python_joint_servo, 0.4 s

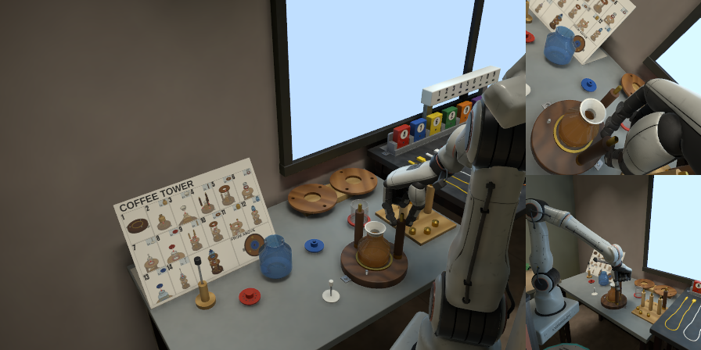R joints 67 -6 131 32 58 -112, 337 -307 156, 0 2 -100, 100 0 0, 2, tips 11 48 177, 34 80 178, 10 63 98, -14 59 89, -31 57 80. Torso joints 396. Base. Camera -84 663 935, 59 -62 -52, -75 -66 -7
arm.servo_j([1.164, -0.098, 2.288, 0.555, 1.010, -1.954])
arm.gripper.move(0.002)
arm.move_thumb(0.011, 0.048, 0.177)
arm.move_index(0.034, 0.080, 0.178)
arm.move_middle(0.010, 0.063, 0.098)
arm.move_ring(-0.014, 0.059, 0.089)
arm.move_little(-0.031, 0.057, 0.080)
torso.move(0.396)
base.move(0.000, 0.000, 0.000)

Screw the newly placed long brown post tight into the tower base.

arm.servo_j([1.164, -0.098, 2.289, 0.554, 1.009, -1.953])
arm.gripper.move(0.000)
arm.move_thumb(0.027, 0.061, 0.172)
arm.move_index(0.027, 0.068, 0.172)
arm.move_little(-0.030, 0.057, 0.080)
